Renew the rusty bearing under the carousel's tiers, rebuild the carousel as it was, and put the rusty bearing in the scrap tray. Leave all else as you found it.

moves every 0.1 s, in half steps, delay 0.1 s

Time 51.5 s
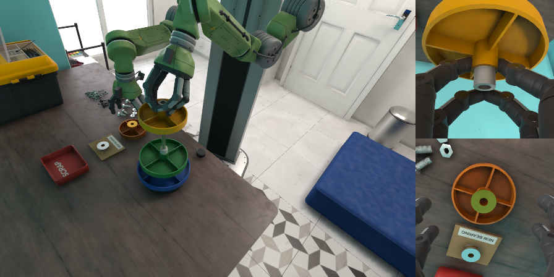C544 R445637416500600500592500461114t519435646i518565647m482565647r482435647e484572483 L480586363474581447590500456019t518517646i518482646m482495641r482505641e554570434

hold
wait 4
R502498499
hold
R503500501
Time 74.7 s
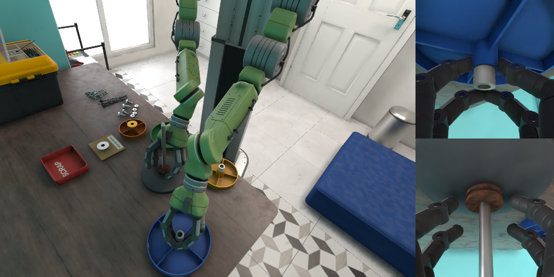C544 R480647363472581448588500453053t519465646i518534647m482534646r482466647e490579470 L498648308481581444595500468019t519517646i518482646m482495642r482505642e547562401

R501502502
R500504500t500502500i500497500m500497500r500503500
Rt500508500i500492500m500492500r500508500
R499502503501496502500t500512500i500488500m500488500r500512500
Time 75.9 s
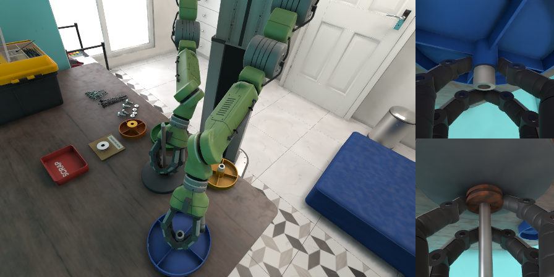C544 R480647363473581448589500454030t519478647i518524647m482504640r482495641e490579471 L498648308482581444595500468019t519517646i518482646m482495642r482505642e547562401

R501482502i500442451m500459462r500541461
R503480501t500546467i500441448m500458460r500543459
R502480499
R502480499
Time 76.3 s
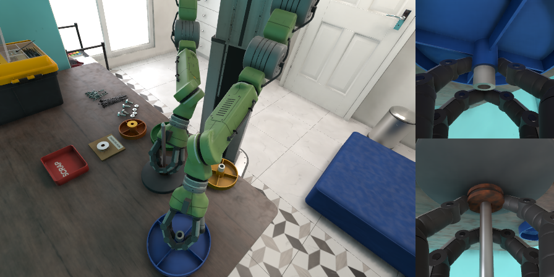C544 R480647363472581449589501454029t519479646i518524647m482504640r482496640e490579471 L498648308482581444595500468019t519517646i518482646m482495642r482505642e547563401

hold
hold
R502490499
R502496499t499537478i500448465m500465472r500535472
R502498499499498498500t500514495i500479493m500486493r500514493
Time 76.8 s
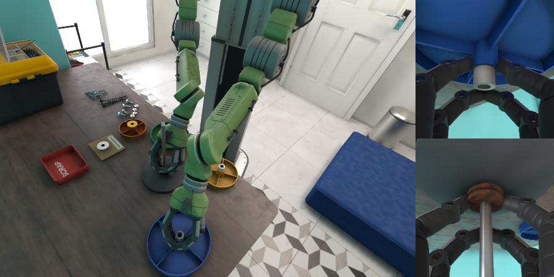C544 R480647363472581448589501454029t519479646i518524647m482504640r482496640e490579471 L498648308481581444595500468019t519517646i518482646m482495642r482505642e547562401

R502496499499496498500t500499500i500500501m500500501r500501500
Rt500499500i500501500m500501500r500499500
Rt500499500i500502500m500501499
R501496502t500499500i500502499m500501499r500499499
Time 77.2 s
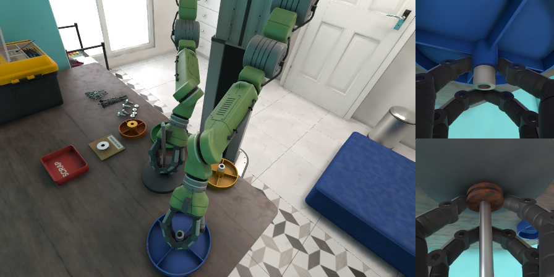C544 R480646363474581447590500455035t519476647i518526647m482507642r482493642e490579471 L498648308481581444595500468019t519517646i518482646m482495642r482505642e547562401

R501492502t500496500i500505500m500507501r500493501
R501490502t499489500i500510500m500520504r500480504
R501490502t499489500m500523505r500477505
Rt500494500i500504499m500518503r500482503
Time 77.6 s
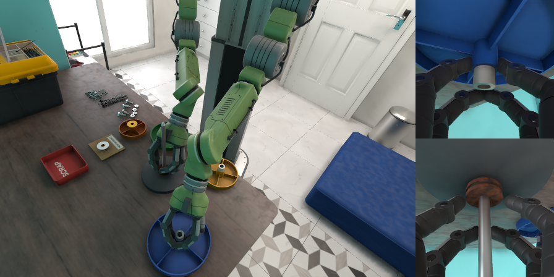C544 R480645363474581447589500455049t519468647i518533647m482519644r482481644e490579472 L498648308481581444595500468019t519517646i518482646m482495642r482505642e547562401

Rt500499500i500500499m500510501r500489501
Rt500501500m500505501
hold
Rm500502500
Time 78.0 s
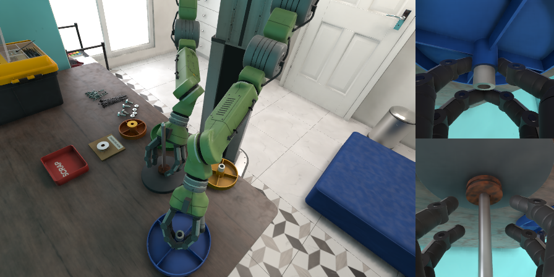C544 R480644363474581447589500455054t519465647i518535646m482534647r482466646e490579472 L498648308481581444595500468019t519517646i518482646m482495642r482505642e547562401

Rt500495502i500506502m500507502r500493502
Rt500482504i500518504m500519503r500481504
Rt500470502i500531502m500531502r500469502
Rt500472498i500531498m500532498r500468498
Rt500480496i500521496
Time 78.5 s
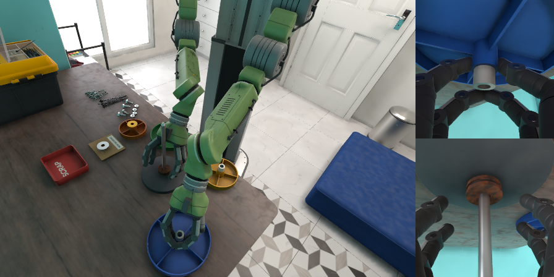C544 R480644363474581447589500455102t519440650i518559650m482559650r482442650e490579472 L498648308481581444595500468019t519517646i518482646m482495642r482505642e547562401

Lm500524485r500476485
Rr500496499 Lm500523485r500477485
hold
Ri500501500 Lm500522485r500478485
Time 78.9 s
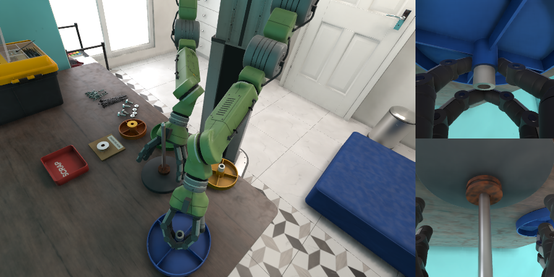C544 R480644363474581447589500455126t519426647i518573647m482573647r482426647e490579472 L498648308481581444595500468019t519517646i518482646m482495642r482505642e547562401

Rt500505500i500497500m500498500r500503500 Lt500479491i500531485m500517489r500483489
R500500500500496500500t500512500i500491500m500492500r500509500 L501500502500498500500t500493498i500511497m500505497r500495497
R499504498498492501500t500512500i500488500m500489500r500512500 L501500502500496500500t500501500i500500501m500499500r500502500
R498508496495486502500t500509500i500489500m500490500r500511500 L503500501500496500500t500501500i500499500m500498501
